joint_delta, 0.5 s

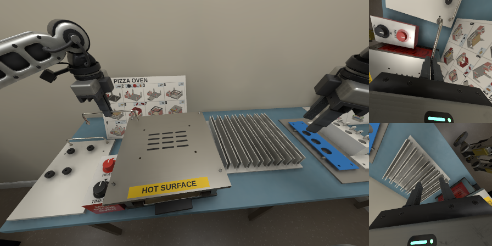R joints 117 89 -91 122 -78 107 -20, 318 -380 1132, 9 0 -100, -81 58 -7, 43. L joints 93 40 -78 89 -88 104 -42, 489 197 1096, 0 0 -100, 100 -2 0, 5. Torso joints 466. Base. Head -8 42. Camera 123 -12 1346, 74 -10 -67, -14 -99 0

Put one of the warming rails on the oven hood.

R500501500500500499499500 L503328497474505488653495 B500500500 E500499
